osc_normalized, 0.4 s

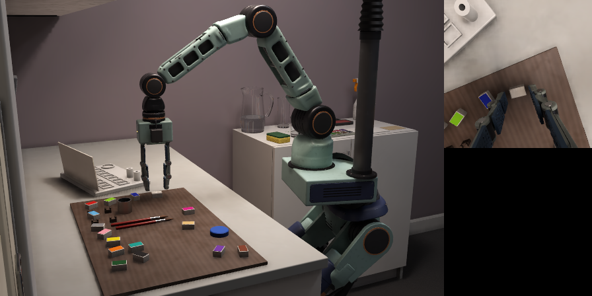R 528 93 54, 0 1 -100, -99 -13 0, 43. Base. Camera 534 1446 482, -14 -96 -24, -99 15 -1

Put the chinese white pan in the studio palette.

[0.000, -0.002, -0.089, -0.010, -0.014, -0.002, 0.38, 0.000, 0.000, 0.000]
